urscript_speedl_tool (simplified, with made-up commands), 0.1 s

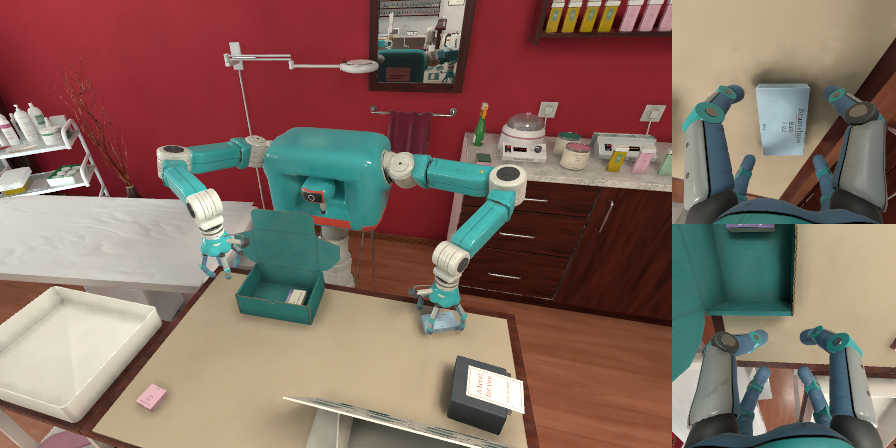R -343 643 749, 1 100 1, -85 2 -53, 51, tips 0 -32 123, 32 0 123, 0 32 123, -32 0 123. L 265 775 671, 0 100 0, -79 0 62, 109, tips 0 61 123, 61 0 123, 0 -61 123, -61 0 123. Base. Camera 817, -2 56 83, 100 4 0

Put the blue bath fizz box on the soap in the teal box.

right: speedl(in_tool([0.000, 0.000, 0.000, 0.00, 0.00, 0.00]), a=5)
right: rq_move(153)
right: set_thumb([0.000, 0.000, 0.000])
right: set_index([0.000, 0.000, 0.000])
right: set_middle([0.000, 0.000, 0.000])
right: set_ring([0.000, 0.000, 0.000])
left: speedl(in_tool([-0.001, 0.000, 0.063, 0.00, 0.00, 0.00]), a=5)
left: rq_move(33)
left: set_thumb([0.000, 0.000, 0.000])
left: set_index([0.000, 0.000, 0.000])
left: set_middle([0.000, 0.000, 0.000])
left: set_ring([0.000, 0.000, 0.000])
set_base([0.000, 0.000, 0.00])
